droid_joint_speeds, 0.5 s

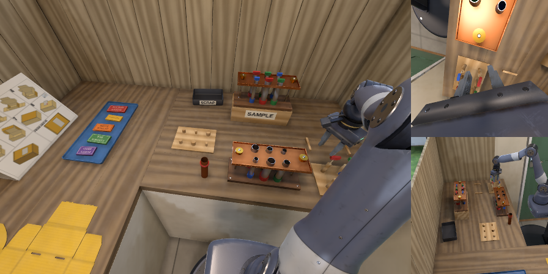R joints 26 32 77 0 71 30, 490 -203 194, 0 1 -100, 82 57 0, 39. Torso joints 518. Base. Camera 19 166 702, 66 11 -74, 17 -99 0

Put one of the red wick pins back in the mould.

[0.08, 0.13, -0.16, -0.01, 0.05, -2.15, 0.64, 0.000, 0.000, 0.000, 0.000]
